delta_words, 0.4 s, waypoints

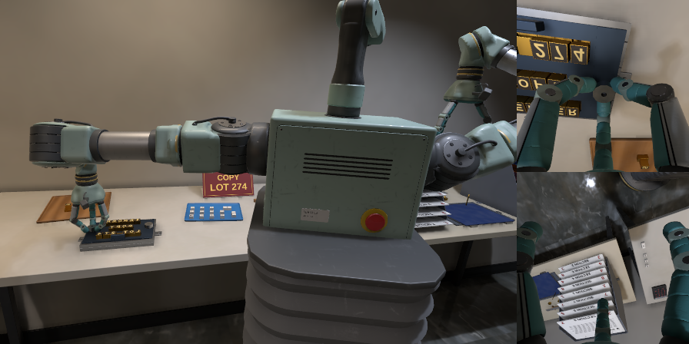R 573 106 847, 0 100 0, -82 0 57, 142, tips 0 -82 147, 71 41 147, -71 41 147. L -507 475 859, 0 100 0, -61 0 -79, 21, tips 0 19 146, 15 -9 146, -17 -8 146. Base. Camera 519, 2 29 96, 100 -6 0

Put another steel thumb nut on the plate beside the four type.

R right 1 ccw 1 L left 1 near 1 cw 66 close 15t500491496i491507495m511507495 B500500500
